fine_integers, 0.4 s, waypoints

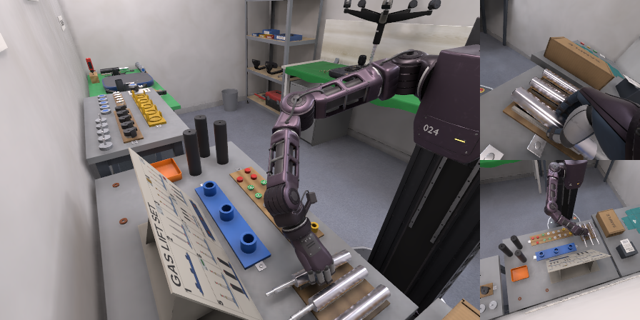R 462 13 25, -23 -2 -97, -4 100 -1, 21, tips 14 21 105, 18 56 106, 3 54 105, -10 53 103, -23 53 92. Base. Camera 775 243 561, -37 -76 -54, -89 45 -2
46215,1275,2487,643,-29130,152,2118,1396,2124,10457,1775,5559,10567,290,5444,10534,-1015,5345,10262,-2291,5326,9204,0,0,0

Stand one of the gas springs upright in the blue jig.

47286,-2066,7992,-318,-30423,816,648,1502,5169,9255,1685,3917,10040,339,4604,10221,-1011,4865,10096,-2274,5224,9166,13,44,-2
